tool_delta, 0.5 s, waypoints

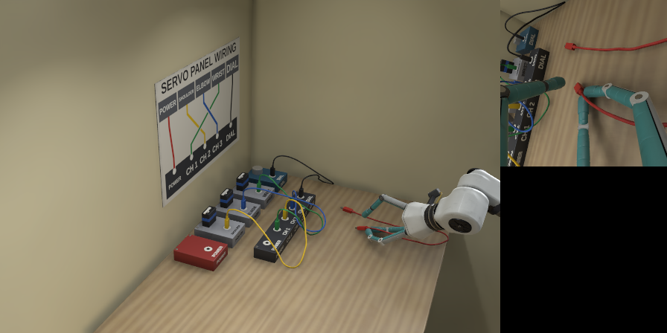R 311 806 1240, -50 57 65, 35 82 -45, 20, tips 0 -36 200, 6 3 200, -6 3 199. Base. Camera 1587, 0 46 89, 100 -1 0

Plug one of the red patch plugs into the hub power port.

R500500500500500500492t500517501i502501500m498501500 B500500500
